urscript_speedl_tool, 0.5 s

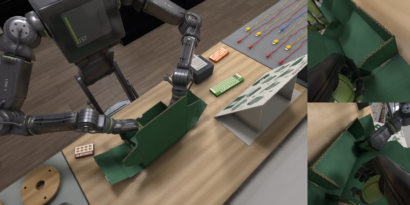R -142 706 324, 31 86 -40, 80 0 61, 20, tips 15 29 124, 21 64 126, 4 64 125, -12 65 122, -28 67 109. L 39 767 438, 37 92 -14, 74 -20 65, 0, tips 18 -35 106, 20 -50 106, 7 -45 63, -10 -43 56, -22 -42 51. Base. Camera 807, -8 81 58, 99 10 0

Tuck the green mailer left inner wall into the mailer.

speedl(in_tool([0.043, -0.058, 0.083, 0.10, -0.57, -0.04]), a=5) # right
rq_move(201) # right
set_thumb([0.000, 0.000, 0.000]) # right
set_index([0.000, 0.000, 0.000]) # right
set_middle([0.000, 0.000, 0.000]) # right
set_ring([0.000, 0.000, 0.000]) # right
set_little([0.000, 0.000, 0.000]) # right
speedl(in_tool([0.000, 0.000, 0.000, 0.00, 0.00, 0.00]), a=5) # left
rq_move(255) # left
set_thumb([0.000, -0.002, -0.002]) # left
set_index([0.000, 0.000, 0.000]) # left
set_middle([0.000, 0.000, 0.000]) # left
set_ring([0.000, 0.000, 0.000]) # left
set_little([0.000, 0.000, 0.000]) # left
set_base([0.000, 0.000, 0.000])
